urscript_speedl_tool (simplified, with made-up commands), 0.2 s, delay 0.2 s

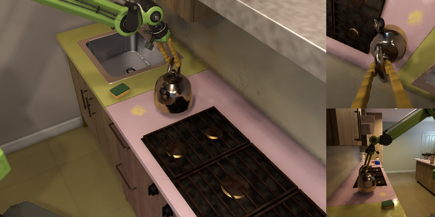R 32 816 1179, 34 94 11, -86 26 43, 18. Camera 1069, -1 67 74, 100 1 0

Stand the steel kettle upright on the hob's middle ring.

speedl(in_tool([0.136, -0.174, 0.009, 0.06, 0.04, 0.10]), a=5)
rq_move(255)
